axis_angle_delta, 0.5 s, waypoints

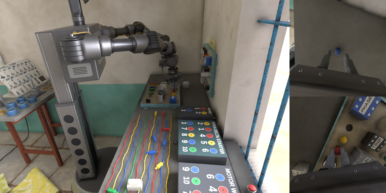R 584 43 52, 0 0 -100, -91 -42 0, 18. L 602 398 54, 0 0 -100, 98 -20 0, 40. Base. Camera 313 -1071 555, 5 90 -43, 99 -10 -8

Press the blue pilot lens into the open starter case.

right position: 0.1 0.0 -0.4; gripper: 0.9
left position: 0.0 -0.1 -0.8
base: 0.0 0.0 0.0
